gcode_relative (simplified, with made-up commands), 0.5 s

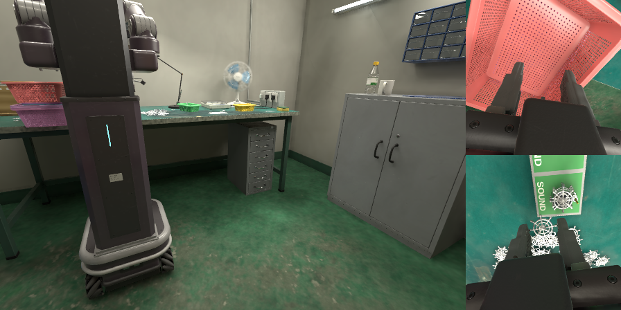R 478 -118 819, -4 -3 -100, 100 8 -4, 36. L 326 245 1014, -1 0 -100, 19 -98 0, 50. Base. Camera -1108 -65 963, 84 -43 -32, -45 -89 2

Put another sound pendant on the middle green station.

T1 G91 G1 X29.5 Y73.8 Z-4.8 A1.1 B-1.4 C33.7 S31.1
T2 G91 G1 X-0.1 Y0.5 Z-0.1
